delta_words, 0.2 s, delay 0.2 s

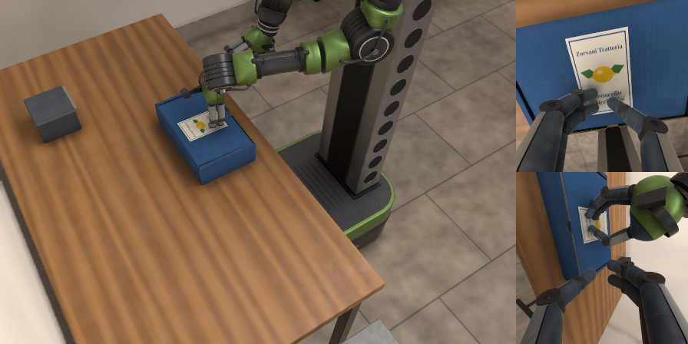R -75 945 1056, -72 52 -46, -44 -86 -28, 15, tips 0 -17 145, 12 16 147, -12 15 146. L -112 1013 943, -5 100 -1, -29 -1 96, 12, tips 0 16 145, 12 -14 146, -12 -11 146. Base. Camera 1099, 1 80 60, 100 -1 0

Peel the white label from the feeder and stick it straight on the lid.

R left 1 down 1 near 1 tipaway 0 close 1t500500500i500500500m500500500 L left 43 down 3 near 29 tipaway 0 open 4t500499501i500499500m500490503 B500500500
